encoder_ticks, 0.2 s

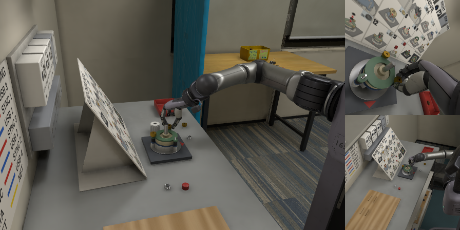R joints 101 111 79 124 -134 -76 71, 368 -478 73, 7 -9 -99, 59 -80 11, 10, tips 12 28 104, 20 51 105, 5 50 106, -8 34 49. Torso joints 657. Base. Camera 872 263 546, -51 -74 -43, -83 56 4
3197,3312,2951,3459,522,1187,2859,10,12,28,104,20,51,105,5,50,106,-8,34,49,657,0,0,2048

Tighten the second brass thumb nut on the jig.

3206,3168,2926,3403,510,918,3189,0,15,47,97,18,42,102,5,39,100,-8,35,48,657,0,0,2048
